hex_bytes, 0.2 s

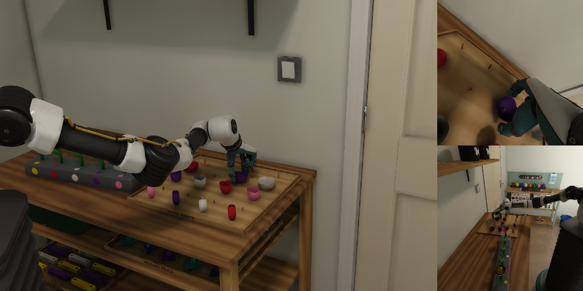R 35 655 1398, 1 100 0, 54 -1 84, 68, tips 14 5 124, 23 88 125, 6 88 125, -10 40 66, -21 39 59. Base. Camera 693, -2 37 93, 100 5 0

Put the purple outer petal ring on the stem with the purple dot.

80080080080080080067280C84C8008007A68008007BF801800800800800800800800800800
